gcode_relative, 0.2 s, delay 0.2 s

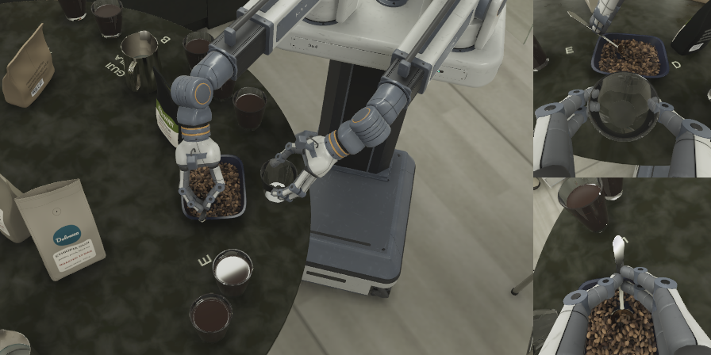R 657 -302 74, 53 22 -82, 25 -96 -10, 0, tips 0 -7 144, 12 6 146, -12 5 145. L 545 -160 68, 26 -70 -66, -94 -34 0, 68, tips 0 45 145, 12 -40 147, -12 -40 146. Camera 1418 -26 1297, -57 -11 -81, -24 97 4

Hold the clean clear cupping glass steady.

T1 G91 G1 X-2.7 Y6.3 Z-1.1 A-4.6 B4.7 C4.6 S0.0
T2 G91 G1 X0.0 Y0.0 Z0.0 A0.0 B0.0 C0.0 S52.5
